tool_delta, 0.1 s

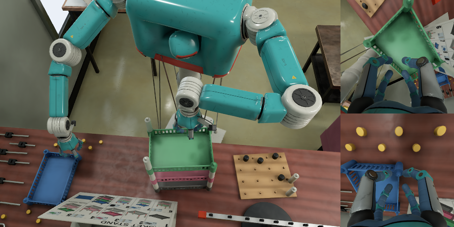R -509 1089 494, -8 99 -9, 62 -2 -78, 35, tips 0 -24 123, 24 0 123, 0 25 123, -25 0 123. L 20 805 438, -1 100 -1, 11 0 -99, 32, tips 0 22 123, 22 0 123, 0 -23 123, -23 0 123. Base. Camera 1168, -5 85 53, 100 6 0

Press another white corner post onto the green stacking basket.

R500500500t500500500i500500500m500500499r500500500 L548522522500500500501t500500500i500500499m500500499r501500500
